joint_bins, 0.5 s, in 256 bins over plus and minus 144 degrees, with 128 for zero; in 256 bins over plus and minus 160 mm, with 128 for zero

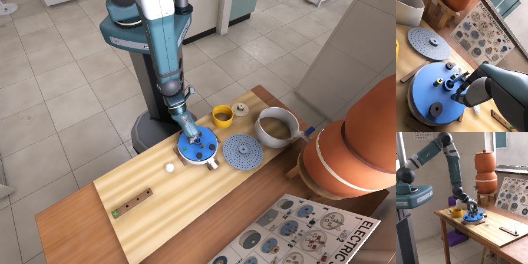R joints -43 49 128 -35 -3, 380 314 86, 3 -2 -100, 70 71 1, 0, tips 15 37 124, 17 55 126, 6 43 69. Torso joints 729. Base. Camera 732 419 748, -51 -10 -86, -23 97 2

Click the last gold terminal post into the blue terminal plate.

128 126 129 129 128 0 128 128 128 128 128 128 128 128 128 128 128 128 128
